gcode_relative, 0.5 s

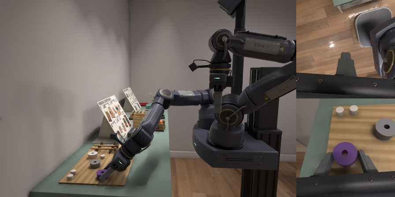R 583 281 24, 70 9 -71, 12 -99 0, 56. L 152 364 322, 0 0 -100, -34 -94 0, 0. Base. Camera 325 1040 444, 9 -99 -13, -100 -9 0

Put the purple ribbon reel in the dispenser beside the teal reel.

T1 G91 G1 X0.0 Y0.6 Z0.0 A-0.2 B0.1 C0.0 S38.8
T2 G91 G1 X0.0 Y0.0 Z0.0 A0.0 B0.0 C0.0 S0.4
